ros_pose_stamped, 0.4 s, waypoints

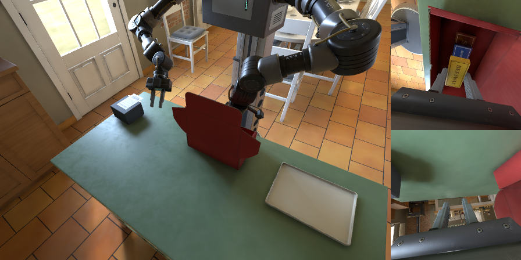R 564 -73 930, 67 43 -60, -55 83 -3, 30. L 454 253 911, 4 -25 -97, 98 18 0, 39. Camera 945 596 1509, -47 -52 -71, -70 72 -6
right_pose: {position: {x: 0.5637, y: -0.0725, z: 0.9296}, orientation: {x: -0.266, y: 0.855, z: 0.116, w: 0.430}}
right_gripper: {position: 0.0303}
left_pose: {position: {x: 0.4545, y: 0.2529, z: 0.9110}, orientation: {x: 0.636, y: 0.761, z: -0.084, w: 0.098}}
left_gripper: {position: 0.0391}

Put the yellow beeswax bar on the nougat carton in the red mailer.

right_pose: {position: {x: 0.5637, y: -0.0724, z: 0.9300}, orientation: {x: -0.266, y: 0.855, z: 0.117, w: 0.430}}
left_pose: {position: {x: 0.4551, y: 0.2492, z: 0.9112}, orientation: {x: 0.635, y: 0.761, z: -0.084, w: 0.099}}
left_gripper: {position: 0.0342}
